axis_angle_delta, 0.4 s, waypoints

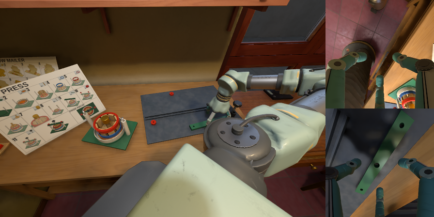R 142 -560 63, 0 0 -100, -84 54 0, 85, tips 0 -50 146, 44 25 146, -44 25 147. L 472 294 219, 0 0 -100, 98 18 0, 60, tips 0 38 147, 33 -19 147, -33 -19 146. Base. Head -49 46. Camera 76 -62 581, 45 -52 -72, -76 -65 0

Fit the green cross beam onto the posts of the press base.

right position: 0.1 0.1 -0.4; rotation: -0.97 -0.06 -0.24 0.2; gripper: 8.5; thumb: 0.0 0.0 0.0; index: 0.0 0.0 0.0; middle: 0.0 0.0 0.0
left position: 0.0 0.0 0.0; rotation: 0.39 -0.92 -0.08 0.1; gripper: 6.0; thumb: 0.0 0.0 0.0; index: 0.0 0.0 0.0; middle: 0.0 0.0 0.0
base: 0.0 0.0 0.0
